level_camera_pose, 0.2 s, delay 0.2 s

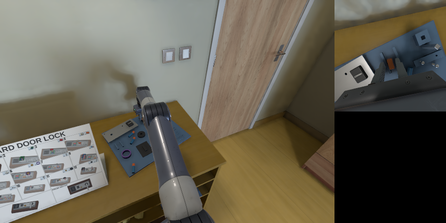R -159 699 786, -11 98 19, 86 0 50, 31. Base. Camera 734, 0 64 77, 100 0 0
R460675447489598519586500550031 B500500500

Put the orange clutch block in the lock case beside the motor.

R460676447
